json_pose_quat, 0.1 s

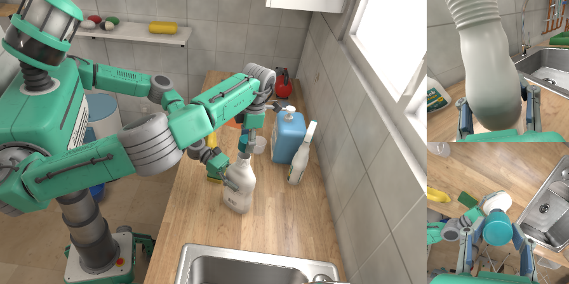R 626 -161 315, 0 0 -100, -3 -100 0, 49. L 629 -164 137, 64 -76 -14, -76 -65 0, 64. Base. Camera 381 -772 875, 17 74 -66, 98 -18 5
{"right": {"position": [0.626, -0.161, 0.315], "rotation": [0.001, 1.000, -0.013, -0.001], "gripper": 0.049}, "left": {"position": [0.629, -0.164, 0.137], "rotation": [0.276, 0.686, -0.318, 0.593], "gripper": 0.064}, "base": [0.000, 0.000, 0.000]}

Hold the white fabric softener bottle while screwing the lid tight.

{"right": {"gripper": 0.039}, "left": {"position": [0.628, -0.164, 0.137], "rotation": [0.275, 0.686, -0.318, 0.593], "gripper": 0.025}}
